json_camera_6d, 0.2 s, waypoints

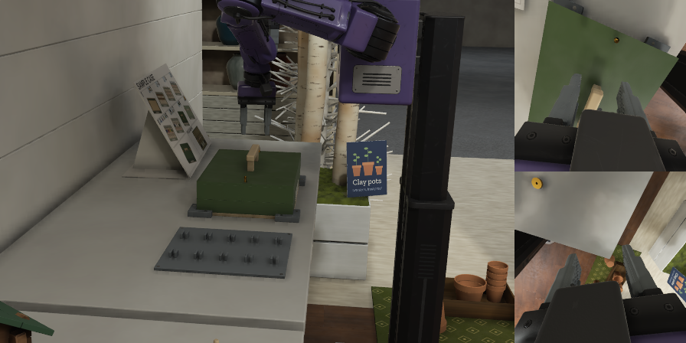R 35 -388 2103, -2 96 28, -42 -26 87, 57. L -6 -111 1741, -4 92 39, 100 1 8, 50. Base. Camera 533, 2 -96 -28
{"right": {"position": [0.035, -0.388, 2.103], "rotation": [-0.908, 0.100, -0.406, -0.418, -0.264, 0.870], "gripper": 0.057}, "left": {"position": [-0.006, -0.111, 1.741], "rotation": [-0.071, -0.395, 0.916, 0.997, 0.008, 0.081], "gripper": 0.050}, "base": [0.000, 0.000, 0.000]}

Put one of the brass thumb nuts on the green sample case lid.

{"right": {"position": [0.035, -0.388, 2.103], "rotation": [-0.908, 0.099, -0.406, -0.418, -0.263, 0.870], "gripper": 0.057}, "left": {"position": [-0.003, -0.116, 1.809], "rotation": [-0.220, -0.493, 0.842, 0.972, -0.041, 0.230], "gripper": 0.053}, "base": [0.000, 0.000, 0.000]}
